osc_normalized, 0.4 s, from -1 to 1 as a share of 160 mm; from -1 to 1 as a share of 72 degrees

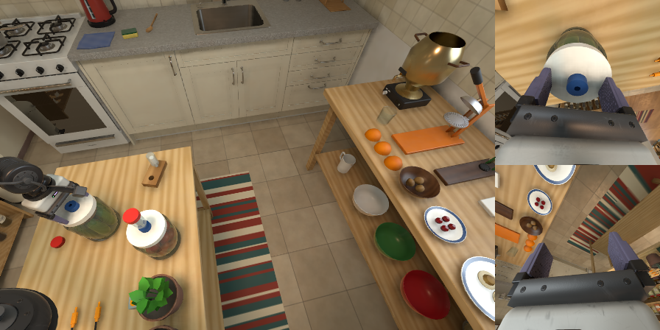R 598 -458 427, 4 4 -100, -100 1 -4, 94. L 150 621 180, 2 -6 -100, -94 -33 0, 80. Base. Camera 220 39 777, 47 30 -83, 54 -84 0

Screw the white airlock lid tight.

[0.000, 0.000, 0.000, 0.000, 0.000, 0.000, -1.00, -0.001, -0.002, -0.003, 0.000, -0.001, -0.623, -0.70, 0.000, 0.000, 0.000]
